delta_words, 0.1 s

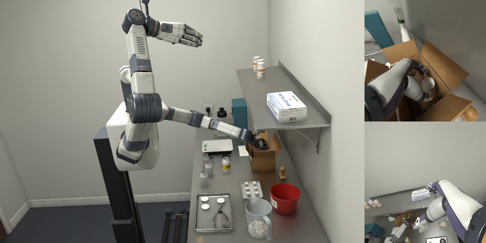R -5 181 1198, 41 60 69, 90 -11 -43, 96, tips 15 -12 123, 21 106 124, 4 106 125, -13 107 122, -28 104 102. L 418 984 1656, 51 85 -14, -28 1 -96, 58, tips 15 -10 125, 24 -83 125, 6 -83 125, -10 -40 66, -22 -39 59. Camera 2007, -5 40 92, 99 11 0

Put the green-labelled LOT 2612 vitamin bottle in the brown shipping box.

R left 1 L left 21 up 37 away 3 tipaway 3 ccw 1 tipright 1 open 1t500501500i500500500m500500500r500500499l500500500
